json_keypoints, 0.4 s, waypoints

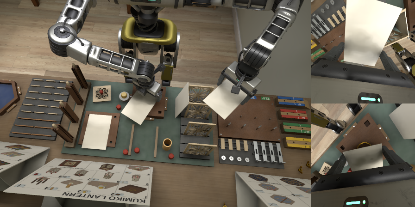R 356 31 922, -15 4 -99, 47 88 -4, 103. L 400 354 1059, 0 0 -100, -67 -74 0, 103. Base. Camera 822 78 1746, -45 -1 -89, -8 100 3
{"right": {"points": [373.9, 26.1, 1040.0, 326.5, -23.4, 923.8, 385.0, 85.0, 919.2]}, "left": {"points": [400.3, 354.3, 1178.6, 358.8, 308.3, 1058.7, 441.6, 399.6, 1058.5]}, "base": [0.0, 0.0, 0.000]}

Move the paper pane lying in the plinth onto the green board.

{"right": {"points": [395.8, 10.1, 1042.6, 327.0, -3.0, 930.2, 426.7, 46.6, 919.1]}, "left": {"points": [400.2, 354.2, 1178.3, 362.5, 312.4, 1058.5, 437.7, 395.3, 1058.2]}, "base": [-0.2, 0.0, 0.000]}
